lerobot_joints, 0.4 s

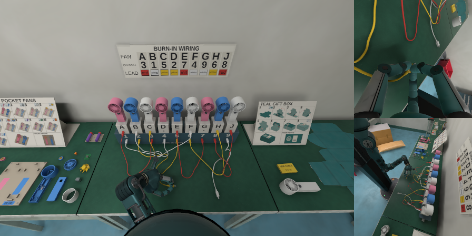R joints -40 -4 119 -37 -94 159, 359 29 51, 8 -73 -67, -83 -43 37, 2, tips 0 -13 151, 1 1 145, -12 7 151. Torso joints 660. Base. Head 0 46. Camera 111 0 757, 70 0 -72, 0 -100 0
{"j1.pos": -39.7, "j2.pos": -3.9, "j3.pos": 119.3, "j4.pos": -36.9, "j5.pos": -94.4, "j6.pos": 158.8, "grip.pos": 1, "thumb_x.pos": 0.0, "thumb_y.pos": -12.5, "thumb_z.pos": 150.5, "index_x.pos": 1.3, "index_y.pos": 0.7, "index_z.pos": 144.8, "middle_x.pos": -11.9, "middle_y.pos": 6.8, "middle_z.pos": 150.8, "t1.pos": 660.1, "forward.pos": 0.0, "left.pos": 0.0, "turn_left.pos": 0.0, "pan.pos": 0.1, "tilt.pos": 45.7}

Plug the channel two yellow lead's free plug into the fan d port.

{"j1.pos": -37.0, "j2.pos": -4.5, "j3.pos": 124.2, "j4.pos": -30.3, "j5.pos": -90.7, "j6.pos": 144.3, "grip.pos": 1, "thumb_x.pos": -1.0, "thumb_y.pos": 6.5, "thumb_z.pos": 139.5, "index_x.pos": -6.5, "index_y.pos": -4.1, "index_z.pos": 140.0, "middle_x.pos": 10.2, "middle_y.pos": -10.2, "middle_z.pos": 132.8, "t1.pos": 660.1, "forward.pos": 0.0, "left.pos": 0.0, "turn_left.pos": 0.0, "pan.pos": 0.1, "tilt.pos": 45.8}
